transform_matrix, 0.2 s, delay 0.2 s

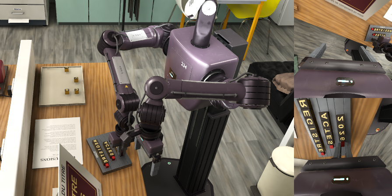R 413 73 862, 0 0 -100, -100 1 0, 11. L 457 333 1126, 0 0 -100, 0 -100 0, 110. Base. Camera 881 973 2029, -41 -65 -64, -89 45 10
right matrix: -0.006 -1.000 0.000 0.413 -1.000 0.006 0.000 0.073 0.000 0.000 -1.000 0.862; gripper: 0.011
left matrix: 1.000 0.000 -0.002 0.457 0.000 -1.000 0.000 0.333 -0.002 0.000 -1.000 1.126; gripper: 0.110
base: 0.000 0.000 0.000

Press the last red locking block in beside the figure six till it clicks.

right matrix: -0.006 -1.000 0.001 0.413 -1.000 0.006 -0.001 0.073 0.001 -0.001 -1.000 0.848; gripper: 0.000
left matrix: 1.000 0.000 -0.002 0.457 0.000 -1.000 0.000 0.334 -0.002 0.000 -1.000 1.126
